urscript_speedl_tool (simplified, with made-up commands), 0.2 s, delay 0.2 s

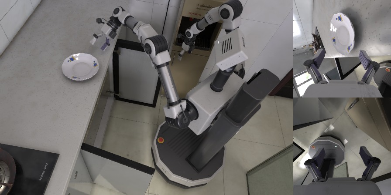R 384 1131 1160, 1 100 0, 75 0 66, 96. L -193 891 938, -57 62 -55, 45 79 43, 96. Camera 1832, 8 82 57, 100 -10 0

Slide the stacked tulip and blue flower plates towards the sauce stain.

right: speedl(in_tool([0.000, 0.000, 0.000, 0.00, 0.00, 0.00]), a=5)
right: rq_move(0)
left: speedl(in_tool([-0.005, 0.068, 0.041, 0.10, 0.00, 0.00]), a=5)
left: rq_move(107)
